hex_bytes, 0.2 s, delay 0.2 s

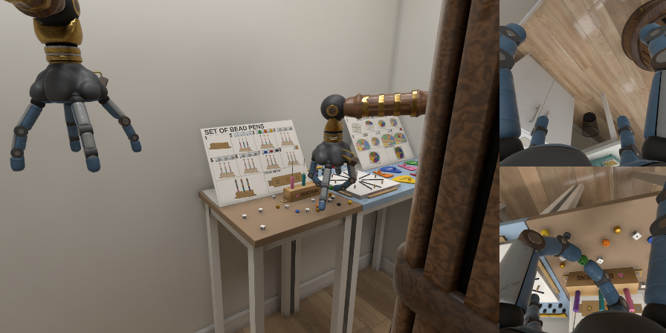R 271 360 916, 5 99 11, -89 -1 45, 13, tips 0 -16 162, 134 0 168, 0 16 162, -135 0 166. L -359 135 587, 0 100 0, 79 0 62, 195, tips 0 110 179, 110 0 179, 0 -110 179, -110 0 179. Base. Camera 1225, -1 28 96, 100 2 0

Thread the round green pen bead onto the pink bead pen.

7B3948667800800800F26800800800800800800800800800800800800800800800800800800000800800800800800800800800800800800800800800800
